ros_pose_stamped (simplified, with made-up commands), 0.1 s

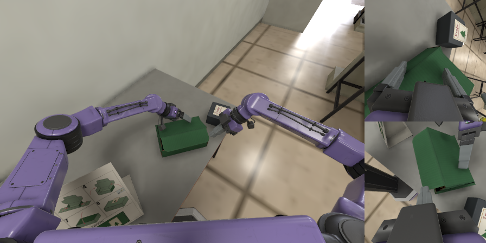R 452 -156 185, -9 60 -79, 99 13 -1, 0. L 599 -24 104, 14 -61 -78, -45 -74 50, 94. Base. Head -3 54. Camera 122 -4 749, 58 -3 -81, -5 -100 0
right_pose: {position: {x: 0.4519, y: -0.1563, z: 0.1849}, orientation: {x: -0.624, y: -0.712, z: -0.207, w: 0.245}}
right_gripper: {position: 0.0000}
left_pose: {position: {x: 0.5993, y: -0.0238, z: 0.1039}, orientation: {x: 0.921, y: -0.201, z: 0.140, w: 0.302}}
left_gripper: {position: 0.0935}
base: {forward: 0.0000, left: 0.0000, turn_left: 0.000}
head: {pan: -0.050, tilt: 0.949}

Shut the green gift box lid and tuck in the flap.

right_pose: {position: {x: 0.4408, y: -0.1066, z: 0.1840}, orientation: {x: -0.609, y: -0.733, z: -0.221, w: 0.208}}
left_pose: {position: {x: 0.5996, y: -0.0237, z: 0.1037}, orientation: {x: 0.922, y: -0.201, z: 0.140, w: 0.302}}
left_gripper: {position: 0.0940}
head: {pan: -0.047, tilt: 0.949}
